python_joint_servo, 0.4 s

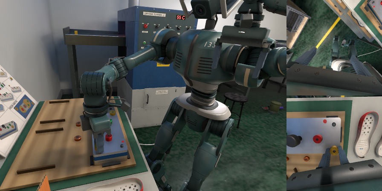R joints 72 5 -65 57 -118 100 62, 564 -33 81, -1 0 -100, 26 97 0, 25. L joints 122 56 -69 136 -42 106 -89, 215 192 334, 0 0 -100, 0 -100 0, 110. Torso joints 386. Base. Camera 772 347 444, -66 -63 -40, -71 70 6
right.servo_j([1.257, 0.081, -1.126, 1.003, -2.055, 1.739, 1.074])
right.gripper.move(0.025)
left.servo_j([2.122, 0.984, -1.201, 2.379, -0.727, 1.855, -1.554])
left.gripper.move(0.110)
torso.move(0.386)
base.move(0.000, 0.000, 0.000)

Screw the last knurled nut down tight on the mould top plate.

right.servo_j([1.206, 0.048, -1.010, 1.000, -2.177, 1.794, 2.019])
right.gripper.move(0.014)
left.servo_j([2.121, 0.985, -1.201, 2.381, -0.728, 1.855, -1.555])
